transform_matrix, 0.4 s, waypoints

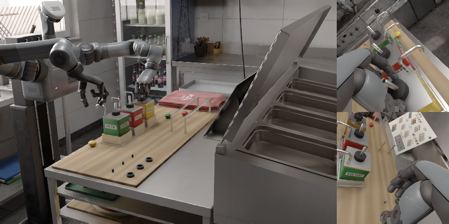R 527 -319 244, 0 0 -100, 59 81 1, 36, tips 17 21 124, 26 73 125, 6 73 125, -13 40 66. L 514 93 156, -2 2 -100, 1 100 2, 22, tips 16 -20 123, 26 -72 125, 6 -45 64, -14 -43 56. Base. Camera 1390 -1450 649, -41 86 -31, 90 43 -2
right matrix: -0.811 0.585 0.004 0.527 0.585 0.811 0.004 -0.319 -0.001 0.005 -1.000 0.244; gripper: 0.036; thumb: 0.017 0.021 0.124; index: 0.026 0.073 0.125; middle: 0.006 0.073 0.125; ring: -0.013 0.040 0.066
left matrix: -1.000 0.010 -0.017 0.514 0.010 1.000 0.020 0.093 0.017 0.019 -1.000 0.156; gripper: 0.022; thumb: 0.016 -0.020 0.123; index: 0.026 -0.072 0.125; middle: 0.006 -0.045 0.064; ring: -0.014 -0.043 0.056
base: 0.000 0.000 0.000

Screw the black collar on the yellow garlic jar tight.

right matrix: -0.811 0.585 0.005 0.526 0.585 0.811 0.003 -0.318 -0.002 0.006 -1.000 0.245; middle: 0.006 0.073 0.124
left matrix: -0.709 -0.705 -0.018 0.512 -0.705 0.709 0.012 0.098 0.004 0.022 -1.000 0.156; gripper: 0.027; thumb: 0.016 -0.016 0.123; index: 0.026 -0.076 0.125; middle: 0.006 -0.043 0.072; ring: -0.014 -0.042 0.062
